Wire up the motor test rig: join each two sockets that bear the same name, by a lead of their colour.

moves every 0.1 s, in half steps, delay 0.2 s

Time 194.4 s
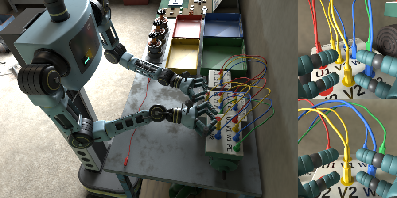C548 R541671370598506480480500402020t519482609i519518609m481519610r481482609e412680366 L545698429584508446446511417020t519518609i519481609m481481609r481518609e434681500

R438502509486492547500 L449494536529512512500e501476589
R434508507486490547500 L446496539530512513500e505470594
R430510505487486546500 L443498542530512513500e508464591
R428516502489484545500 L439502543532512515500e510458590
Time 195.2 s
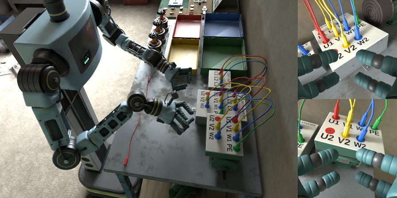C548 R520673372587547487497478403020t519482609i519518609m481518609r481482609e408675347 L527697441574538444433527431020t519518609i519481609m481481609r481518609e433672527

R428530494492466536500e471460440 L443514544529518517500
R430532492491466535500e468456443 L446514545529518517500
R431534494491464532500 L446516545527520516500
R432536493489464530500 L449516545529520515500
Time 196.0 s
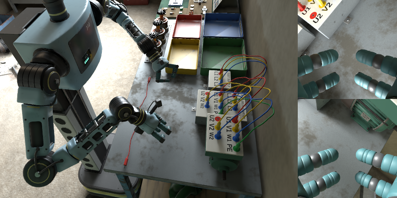C548 R495685370562578508544473414020t519482609i519518609m481518609r481482609e397661328 L507702456552569449415532457020t519518609i519481609m481481609r481518609e440650548

R432544493487462527500 L451520541529522517500
R434546494486462526500 L452522539531524518500
R434546494486462526500 L454522538531524518500
R435548493486462526500 L452524536533524519500
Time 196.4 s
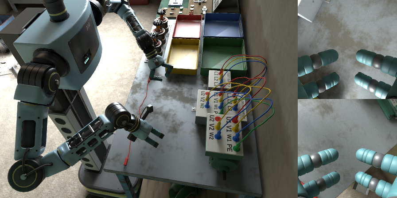C548 R484692369546588514567476430020t519482609i519518609m481518609r481482609e394652321 L498706463538581456408529474020t519518609i519481609m481481609r481518609e444640553

R434550494484462527500 L452524534533524519500
R434552494481464527500 L452526534534526518500
R434552497481464527500 L453526531536526519500
R436554497481466527500 L456526528536526519500
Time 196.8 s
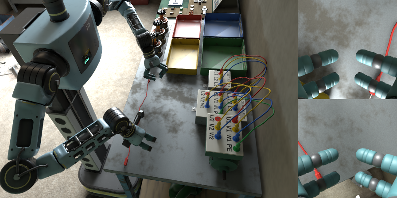C548 R472701367529595514584482449020t519482609i519518609m481518609r481482609e392647318 L490711470523592468403521492020t519518609i519481609m481481609r481518609e446638553

R441554499481468527500 L460524524536524519500
R448550501483472526500 L465522517534522518500
R453544501486478523500 L469520514532520515500
R463536500489486515500 L477516510522514510500
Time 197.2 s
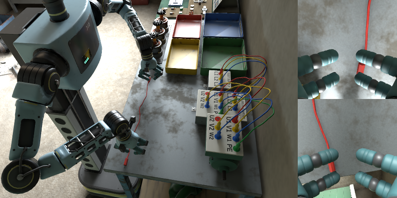C548 R460712366509599506596493471020t519482609i519518609m481518609r481482609e394649319 L481716476507599488401508513020t519518609i519481609m481481609r481518609e447644550

R469530501494492508500 L483514507
R480518502 L488508505
hold
hold
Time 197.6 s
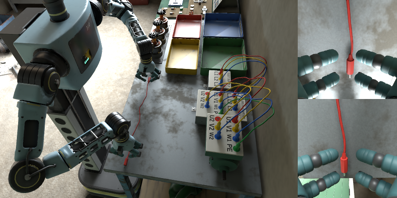C548 R454718366501600500598499480020t519482609i519518609m481518609r481482609e394651320 L478719477500600499402501521020t519518609i519481609m481481609r481518609e448648547

hold
hold
hold
R499514498500502500500 L497514500
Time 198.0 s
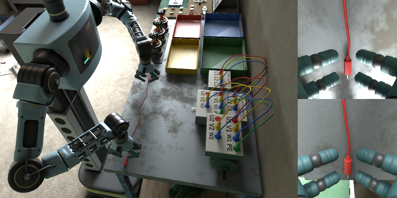C548 R453719366500600500598500480020t519482609i519518609m481518609r481482609e393651320 L477719478500600500402500521020t519518609i519481609m481481609r481518609e448648547

R500528497500504500500 L496526498
R499536498 L496534498
R499534498 L497532500
R497528500 L497528500500500500500
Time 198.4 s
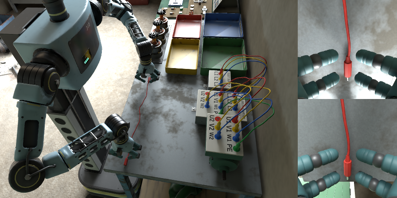C548 R453721366500600500598500479020t519482609i519518609m481518609r481482609e393652321 L477721478500600500402500521020t519518609i519481609m481481609r481518609e448649546

R497524500 L497524503
R498516501 L497516500
hold
hold
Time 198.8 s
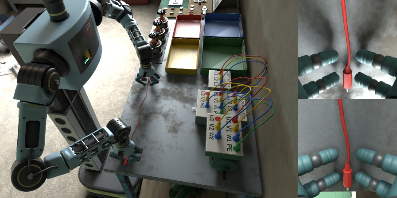C548 R453726366500600500598500478020t519482609i519518609m481518609r481482609e393654322 L477727477500600500402500521020t519518609i519481609m481481609r481518609e447652545

Rt500505500i500495500m500495500r500505500 Lt500495500i500505500m500505500r500495500
hold
Rt500505500 Lt500495500
Rt500505501i500496501m500496501r500504501 Lt500495500i500505500m500505500r500495500
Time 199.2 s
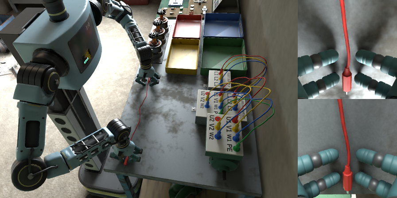C548 R453727366500600500598500478018t519483609i519517609m481517609r481483609e393654322 L476727477500600500402500521018t519516609i519482609m481482609r481517609e447652545

Rt500504501i500496501m500501501r500500501 Lt500495501m500500501r500500501
Rt500505500i500495500 Lt500495500i500504500
Rt500505500i500495500m500501500r500499500 Lt500495500i500505500m500499500r500501500
Rt500505500i500495500 Lt500495500
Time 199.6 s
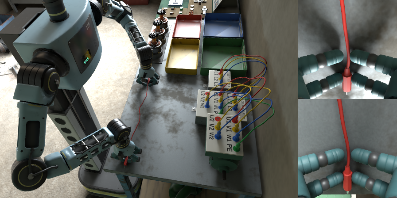C548 R453727366500600500598500478004t519490609i519511609m481514609r481487609e393654322 L476727477500600500402500521004t519509609i519489609m481486609r481513609e447652545

Rt500505500i500495500 Lt500495500i500505500
Rt500505500i500495500 Lt500499500i500503500
Rt500502498i500496497m500496498r500504498 Lt500498498i500504497m500504498r500496498
Rt500505496i500492494m500492496r500508496 Lt500495496i500508495m500508496r500492496
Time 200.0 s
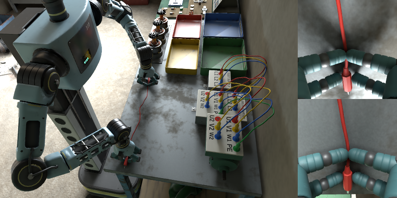C548 R453727366500600500598500478000t519494610i519509610m481514609r481486609e393654322 L476727477500600500402500521000t519505610i519491609m481485609r481513609e447652545

R498502501t500507493i500489491m500489493r500511493 L498502501t500493494i500510492m500511493r500490493
R497494500t500507495m500491494 L498494501m500509494r500491494
R497484500i500490493r500509494 L498484501t500494495m500509494
R497466500 L498464501
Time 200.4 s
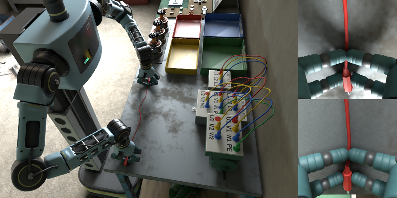C548 R453727366500600500598500478000t519495609i519508609m481512608r481488608e393654322 L477727477500600499402500521000t519505609i519492609m481487608r481511608e447652545

R498454501 L497452500
R498460501 L497460500
hold
hold
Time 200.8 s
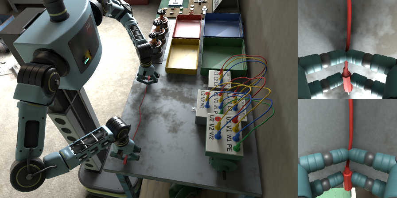C548 R453723366500600500598500478000t519495609i519508609m481512608r481488608e393652321 L476723477500600500402500521000t519505609i519492609m481487608r481511608e447650546

hold
hold
R507478496502502499500t500509493i500486489m500488491r500513491 L505490496499498498500t500492493i500513490m500513491r500488491
R519456494503504497500t500509492i500485488m500486490r500514489 L511478491496496498500t500491492i500514488m500514489r500487489
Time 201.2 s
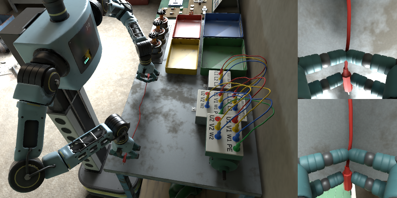C548 R453720366500600500598500478000t519495609i519508609m481512608r481488608e393651320 L477720477500600500402500521000t519505609i519492609m481487608r481511608e448649547

R536424492506510489500r500514489 L521462484486492493500i500514488
R547404493512514484500i500485487m500486489 L530452479477486489500i500514488
R557390495516518478500t500510492 L537444476470482487500r500487490
R561386497516520476500 L542440472467480486500
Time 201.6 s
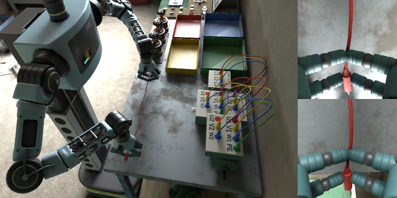C548 R458709365505600504596496474000t519495609i519507609m481511608r481489608e394648318 L480715475503600493401504516000t519505608i519492608m481488608r481511608e448647548

R568386502517522474500r500514489 L546440468467480486500
R571390505517522474500 L549440468467480486500
R576392508519524473500 L552440465465480488500
R580396512520526472500 L553440464465478488500
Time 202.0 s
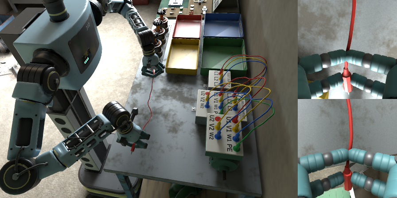C548 R469692365518598511592487463000t519496609i519508609m481511608r481489608e396644315 L487706470512597478401513504000t519505608i519492608m481488608r481511608e448642551

R583398515519528470500 L558440463465478488500
R584402520519528470500 L559440461467478489500
R585408521519530470500 L562444462468478488500
R584416523521530469500 L562448462468478488500e508518488
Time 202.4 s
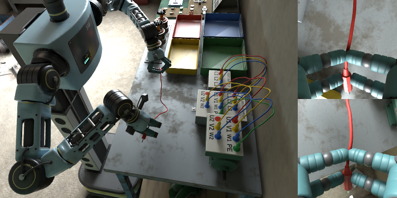C548 R485672368538591518580477445000t519496609i519508609m481511608r481489608e405647317 L499694463524588459403520486000t519505608i519492608m481488608r481511608e449638552

R582424524521530469500 L559452461470478487500e507524486
R579430524518530469500 L559454461470478487500
R579436524518530469500 L558458463470478487500
R576444524518530469500 L558462463470480487500
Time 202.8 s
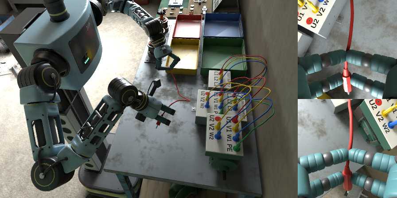C548 R498660371554582520567473431000t519496609i519507609m481511608r481489608e413651321 L509686457534579450407522472000t519505608i519492608m481488608r481511608e450641550

R576450524518530469500 L558466466471480485500
R574456523516530467500 L555470465473480484500
R571464523518530466500 L553476467473480484500
R569470522518530466500 L553480467471480483500
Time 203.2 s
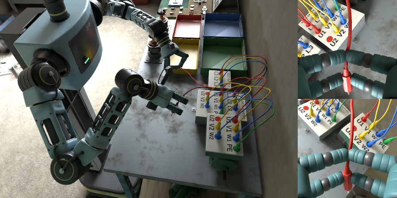C548 R512650376571569517548471417000t519496609i519507609m481511608r481489608e423655327 L520679450547567442413523457000t519505608i519492608m481488608r481511608e451648546

R568478520518528466500 L555484468470480481500
R568484520518526463500 L555490468470480481500
R565494517518524463500 L553496470469480479500
R564502513520524462500e502536548 L553502470470480478500
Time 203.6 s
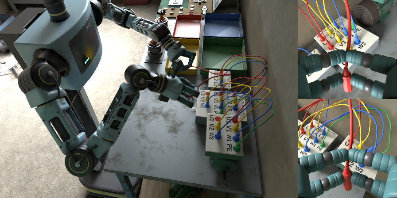C548 R525644379585552510527473408000t519496609i519507609m481511608r481489608e430660334 L530675444560551438421523443000t519505608i519493608m481488608r481511608e450657539

R562512510520522462500e492538549 L550510472469480477500
R558522508520520462500e485540553 L547516475469480477500
R551532503521518460500 L544526477469480477500
R545540500522518462500 L540532479470482478500
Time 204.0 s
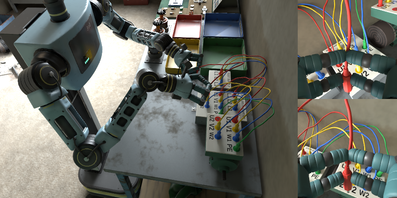C548 R539644382596530502507482402000t519496609i519507609m481511608r481489608e431667345 L541676439574529439433520429000t519505608i519493608m481488608r481511608e445670525

R539550495522520462500 L535542483470482478500
R533558492521520466500 L532546485473484481500
R526568490517518471500 L528554489477486486500
R519570489511514479500 L522554492484490490500
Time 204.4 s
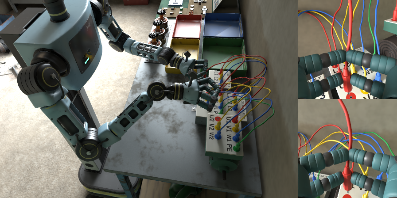C548 R547651381599509493493496400000t519496609i519508609m481511608r481489608e426675358 L549682436582508443443514419000t519505608i519493608m481488608r481511608e440678511

R512564489e482516556 L514548495
R505550490e490508528 L509534498
R500530494e495502510 L504520499
L499508498500498500500
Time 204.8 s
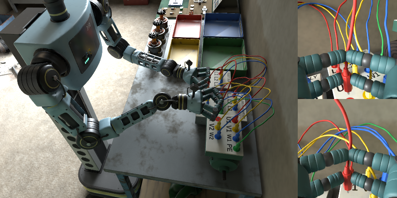C548 R550661379599500488488502401000t519496609i519508609m481511608r481489608e423678369 L552689435584500446447510416000t519505608i519493608m481488608r481511608e440679504

L497502500
hold
hold
R500510500 L500510500
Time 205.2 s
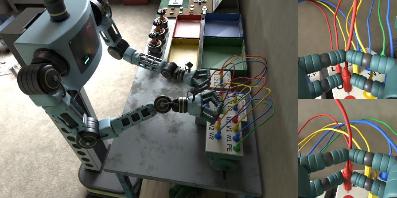C548 R550663379599500488488502401000t519496609i519507609m481511608r481489608e422678370 L553691435585500447447510416000t519505608i519493608m481488608r481511608e440680502

R500520500499500498500 L502520499
R498526501 L502526499
R497524503 L499524498
R496520501 L497518500
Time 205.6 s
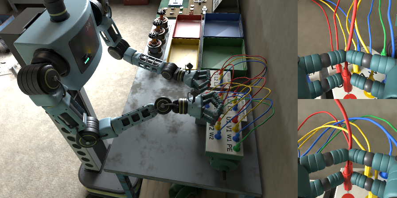C548 R550666379599500487487502401000t519496609i519507609m481511608r481489608e422679371 L553693435585500447448510415000t519505608i519493608m481488608r481511608e441680502

R497516500 L497516500
R497514500 L497514500
R497512500 L498512501
R497508500
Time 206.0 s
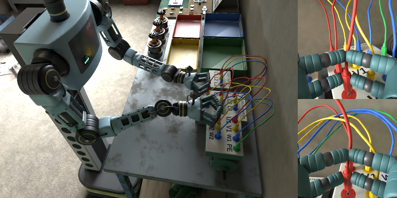C548 R550669379599500488488502401000t519496609i519507609m481511608r481489608e421679374 L553697435585500447448510416000t519505608i519493608m481488608r481511608e441680501

hold
R500502500
hold
hold
